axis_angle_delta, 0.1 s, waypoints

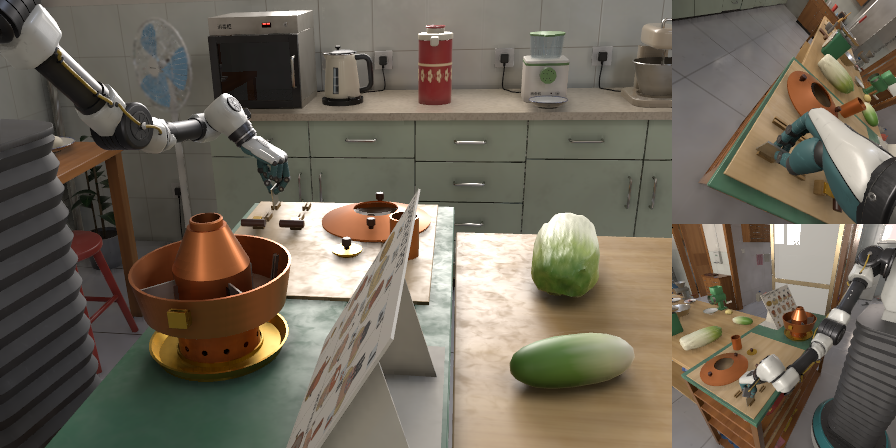R 560 -384 62, 0 0 -100, 17 -99 0, 0, tips 15 39 124, 24 52 126, 7 53 124, -10 40 60, -21 39 55. Base. Camera -873 -1080 567, 87 33 -36, 34 -94 -4

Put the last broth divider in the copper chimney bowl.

position: -0.1 -0.1 2.1; rotation: 0.07 0.01 1.00 7.8; thumb: 0.2 1.6 -0.6; index: -0.2 -1.0 -0.4; middle: -0.1 -0.6 -0.3; ring: 0.0 0.1 -0.3; little: 0.0 0.1 -0.3
base: 0.0 0.0 0.0
